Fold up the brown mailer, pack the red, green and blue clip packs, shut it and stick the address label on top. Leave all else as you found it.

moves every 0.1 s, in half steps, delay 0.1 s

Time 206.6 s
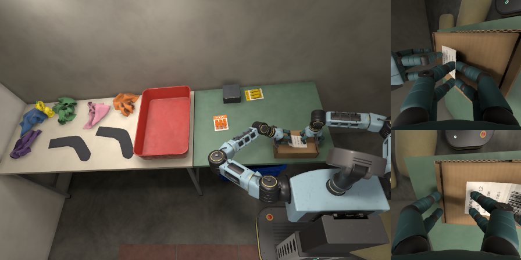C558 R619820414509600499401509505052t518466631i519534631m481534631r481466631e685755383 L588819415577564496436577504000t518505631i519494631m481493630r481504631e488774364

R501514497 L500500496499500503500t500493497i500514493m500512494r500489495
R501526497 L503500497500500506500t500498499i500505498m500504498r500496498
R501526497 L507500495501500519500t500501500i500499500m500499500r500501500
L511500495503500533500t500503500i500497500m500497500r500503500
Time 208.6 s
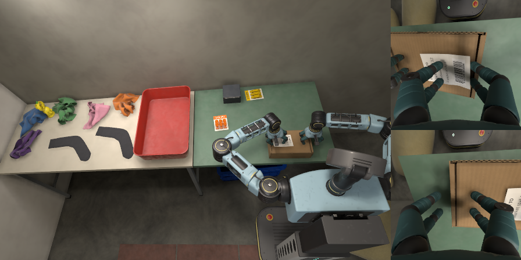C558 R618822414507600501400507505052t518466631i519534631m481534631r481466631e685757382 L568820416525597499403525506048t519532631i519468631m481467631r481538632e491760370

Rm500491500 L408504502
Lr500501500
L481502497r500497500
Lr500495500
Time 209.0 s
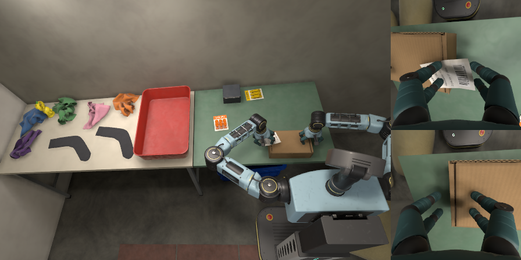C558 R618822414507600501400507505052t518466631i519534631m481534631r481466631e685757382 L556820417526597498404526506048t519532631i519468631m481468631r481542631e485760363

Lr500493500
Lr500493500
L506486500501500497500t500512500i500488500m500488500r500506500
L513460501500500496500r500508499
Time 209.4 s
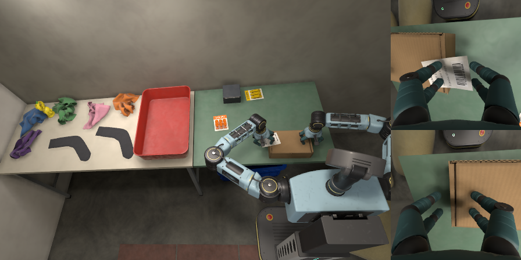C558 R618822414507600501400507505052t518466631i519534631m481534631r481466631e685757382 L556820417527596498404527506060t519538632i519462631m481462631r481540631e485760363

L524434501500500494500r500506500
L534414499499500492500i500496500m500496500
R507514495499500503500 L546404496499500492500
R507516497498500516500 L552400496499500492500e531470537
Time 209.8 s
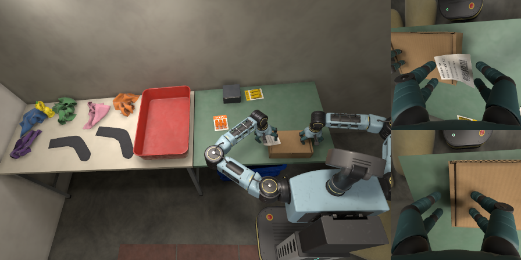C558 R618822414506600501400506505052t518466631i519534631m481534631r481466631e685757382 L560808417530595498405530505071t519544631i519456631m481456631r481545631e486757365

R509520496499500529500 L562404493499500492500e540464544
R509522496500500537500 L573414493500500494500e547470550
R509524496499502539500m500493500 L586432492500500496500e555474555
R507524497500500541500m500494500 L595454493
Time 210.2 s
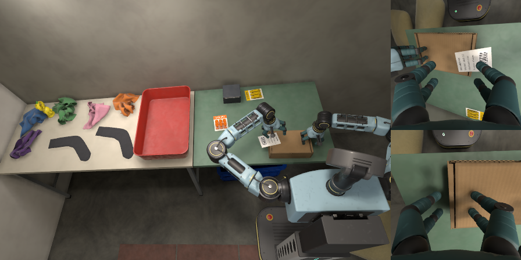C558 R618824414487599502401487505052t518466631i519534631m481532631r481466631e694760378 L571794417533594498406533505072t519544631i519456631m481456631r481545631e491752370

R506522498499500533500 L601472493
R506518498500500522500m500495500 L605482491
L589490491
Rm500496500 L558494493
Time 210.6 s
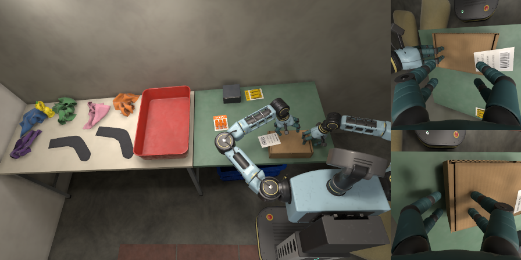C558 R618825414472596502404472505052t518466631i519534631m481533631r481466631e701763373 L587789416533594498406533505072t519544631i519456631m481456631r481545631e501749378

hold
R499508498
Rm500496500 L499502498
hold
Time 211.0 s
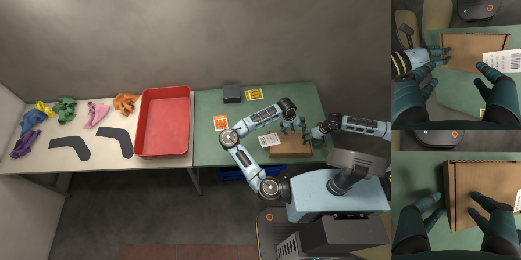C558 R618825414471596502404471505052t518466631i519534631m481532631r481466631e701764372 L590789415534594498406534505072t519544631i519456631m481456631r481545631e503749380

Rm500497500
hold
Rm500498500
L497502499
hold
Rm500498500
Rm500499500
hold
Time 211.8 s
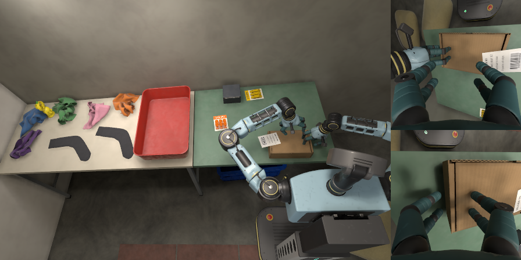C558 R618825414471596502404471505052t518466631i519534631m481533631r481466631e701764373 L590789416534594498406534505071t519544631i519456631m481456631r481544631e503749380

Rm500499501
L495504498501498497500t500495500i500505500m500506500r500495500
Rm500499501 L462514498500496485500t500489500i500511500m500512500r500489500
L426528499501492471500t500489500i500511500m500512500r500489500e422536444
Rm500499501 L393538499501488461500t500488500i500511500m500512500r500489500
L380540498503486455500t500488500i500512500m500512500r500488500
